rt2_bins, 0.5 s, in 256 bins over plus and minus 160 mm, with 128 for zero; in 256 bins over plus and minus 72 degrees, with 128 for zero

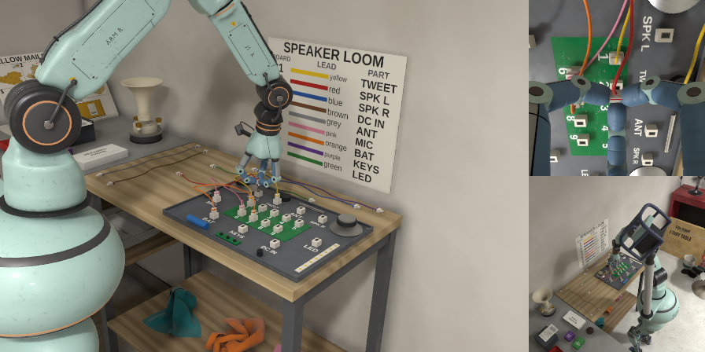R 463 -104 79, 0 18 -98, 87 -49 -9, 8, tips 0 -14 132, 11 6 132, -8 5 130. Base. Camera -412 -900 603, 69 61 -39, 67 -74 2

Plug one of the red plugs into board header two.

0 128 128 118 128 128 128 255 128 128 129 128 128 128 128 128 128 128 128 128
